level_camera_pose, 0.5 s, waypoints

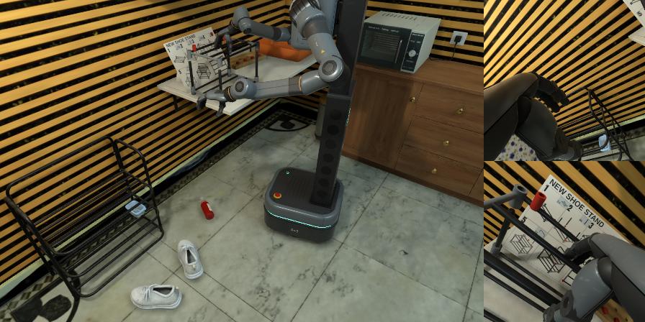R -113 596 1829, -6 100 4, -79 -7 60, 77, tips 17 3 124, 28 98 125, 6 96 125, -17 97 121. L -154 687 1288, -37 92 16, 85 40 -34, 60, tips 17 -9 124, 27 -85 125, 6 -85 125, -16 -85 121. Base. Camera 1642, -1 60 80, 100 2 0
R472649707494600504421493560077t500500500i500500500m500500500r500500500 L462672572463592516585540466060t500500500i500500500m500500500r500500500 B500500500

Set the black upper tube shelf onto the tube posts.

R471653707494600504421493560063t501526499i499485502m500492500r500495500 L462672572463592516585540466059
